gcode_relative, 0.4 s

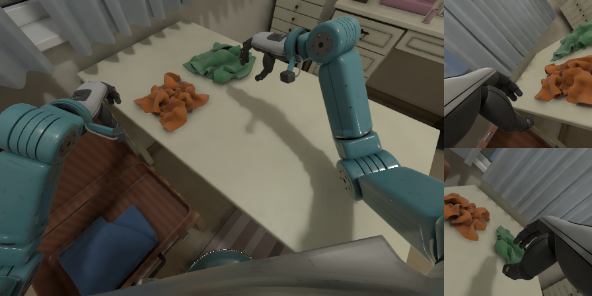R 623 -176 927, 33 17 -93, 80 48 37, 45, tips 15 17 124, 21 77 125, 5 79 125. L 542 197 906, 39 0 -92, -92 -1 -39, 45, tips 15 -17 124, 21 -77 125, 4 -78 125. Base. Head -10 58. Camera 175 -12 1254, 52 -9 -85, -17 -99 0

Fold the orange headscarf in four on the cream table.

T1 G91 G1 X20.1 Y44.7 Z-20.9 A-2.8 B5.0 C10.7 S38.3
T1 M100 (thumb) -0.2 -1.9 0.9
T1 M100 (index) 0.0 -0.4 1.3
T1 M100 (middle) 0.0 -2.3 0.0
T2 G91 G1 X2.9 Y-48.9 Z-13.7 A-0.3 B4.4 C7.5 S37.0
T2 M100 (thumb) 0.2 0.8 1.4
T2 M100 (index) 0.0 0.5 1.3
T2 M100 (middle) 0.0 2.1 1.2
